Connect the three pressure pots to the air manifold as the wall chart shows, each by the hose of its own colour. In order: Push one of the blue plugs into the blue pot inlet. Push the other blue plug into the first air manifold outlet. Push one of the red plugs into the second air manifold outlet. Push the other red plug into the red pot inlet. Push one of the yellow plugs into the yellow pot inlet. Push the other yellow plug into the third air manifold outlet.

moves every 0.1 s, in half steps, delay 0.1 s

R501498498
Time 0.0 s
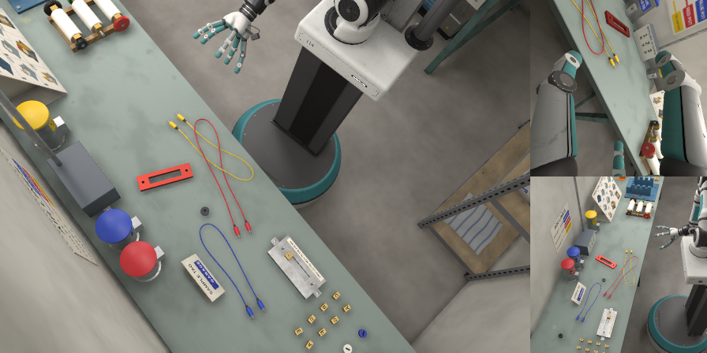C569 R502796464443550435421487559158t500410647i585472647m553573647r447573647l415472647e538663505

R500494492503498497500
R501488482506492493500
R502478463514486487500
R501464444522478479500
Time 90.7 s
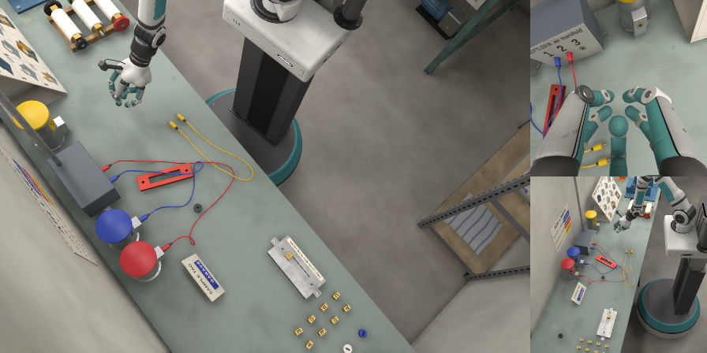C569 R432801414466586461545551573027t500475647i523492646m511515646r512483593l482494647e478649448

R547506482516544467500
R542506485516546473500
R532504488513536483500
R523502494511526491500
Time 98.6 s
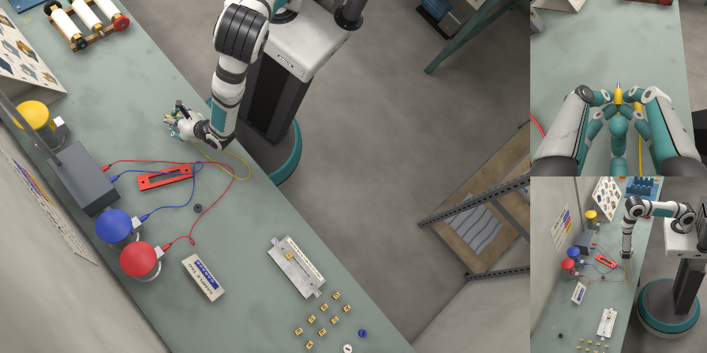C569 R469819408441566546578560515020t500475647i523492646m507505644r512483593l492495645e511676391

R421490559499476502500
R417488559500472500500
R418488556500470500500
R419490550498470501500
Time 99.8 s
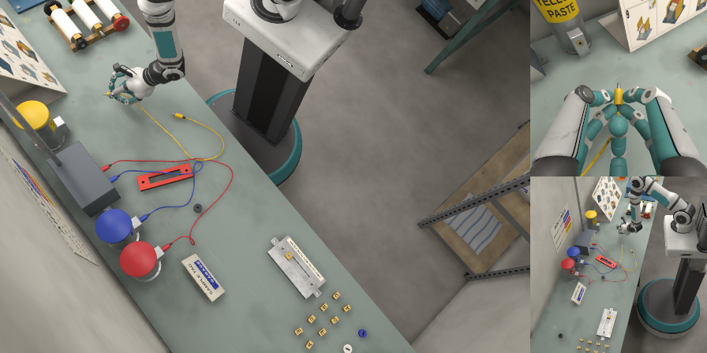C569 R421815427426567491546560565020t500475647i523492646m507505644r512483593l492495645e468671433

R450496478500450500500
R449498475500452500500
R444502472498456499500
R441508467498460499500
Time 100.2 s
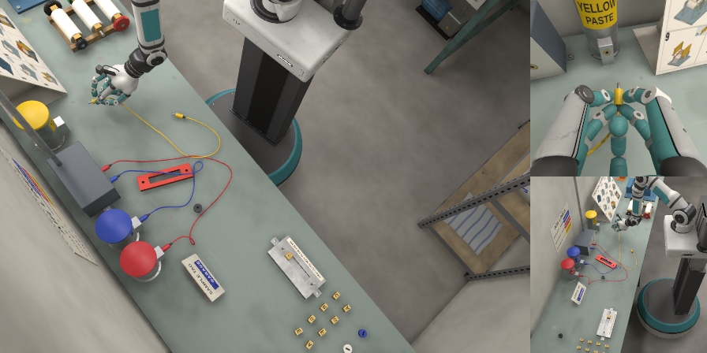C569 R410814421434567465520560577020t500475647i523492646m507505644r512483593l492495645e463672446

R445510466500474500500
R455514467500486500500
R469512470
R479510479
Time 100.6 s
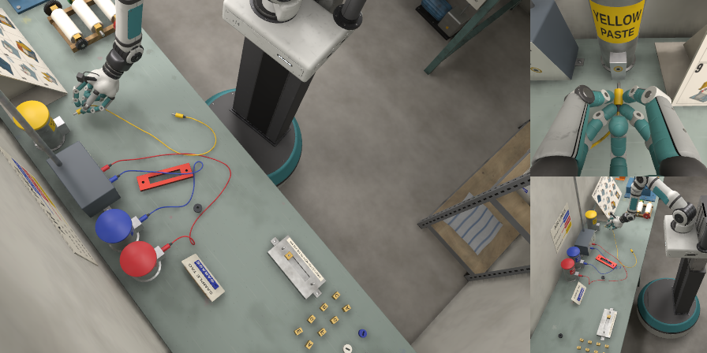C569 R398817413443567452503561579020t500475647i523492646m507505644r512483593l492495645e460677449

R489504488
hold
hold
hold
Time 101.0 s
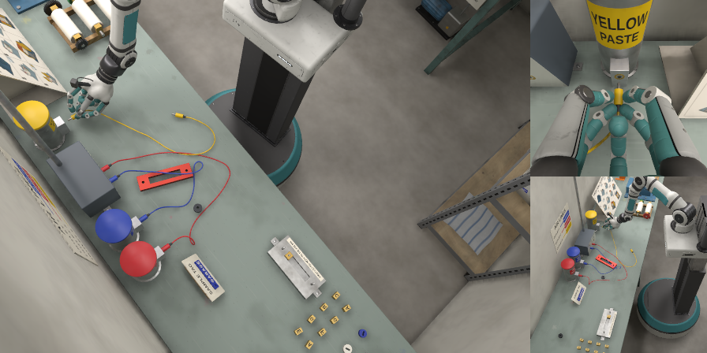C569 R395819410444567451503561579020t500475647i523492646m507505644r512483593l492495645e459680448

hold
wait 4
R504496499
hold
hold
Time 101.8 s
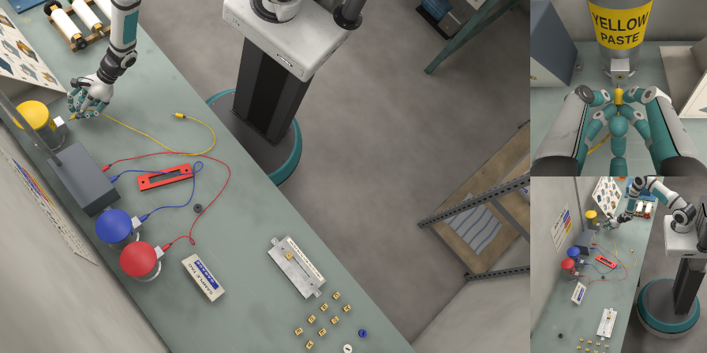C569 R395819410444567451503561579020t500475647i523492646m507505644r512483593l492495645e459680448

hold
R494500498
R489500495500498500500
R488498492
R490496493
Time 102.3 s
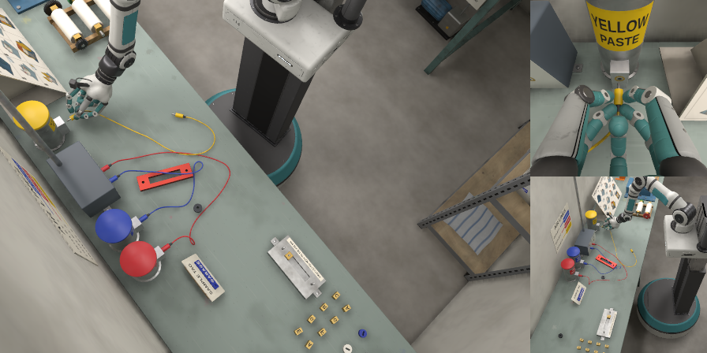C569 R394819409444567451503561579020t500475647i523492646m507505644r512483593l492495645e459680448

R493496494
R493496494
R492494491
R490494491
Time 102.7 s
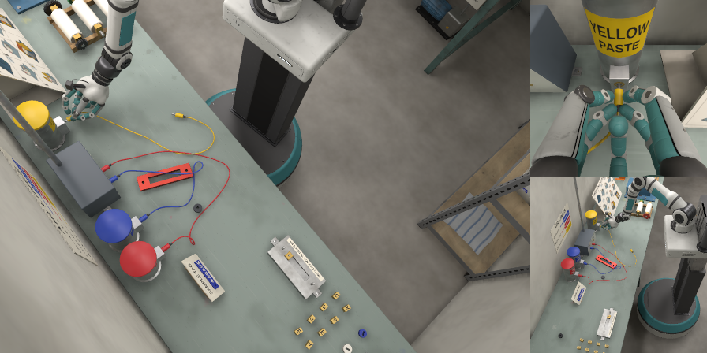C569 R391819408444567451503561579020t500475647i523492646m506506644r512483593l492495645e459681447

R487492488
R483492485
R483492485
R480490484m494487491l513503492
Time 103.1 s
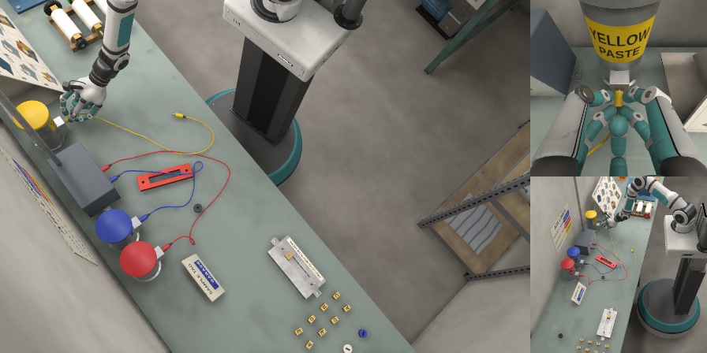C569 R390818406445567451503560580021t500475647i523492646m504508644r512483593l490497645e459681446

R476488481
R473488478m495486492l514502493
R470488475
R472488475
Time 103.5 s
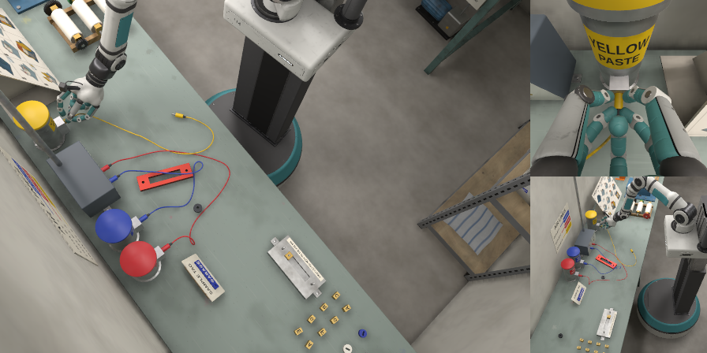C569 R388817405445568451504560580022t500475647i523492646m502511645r512483593l489500645e460681445

R472488475
R473488478
hold
R478492481
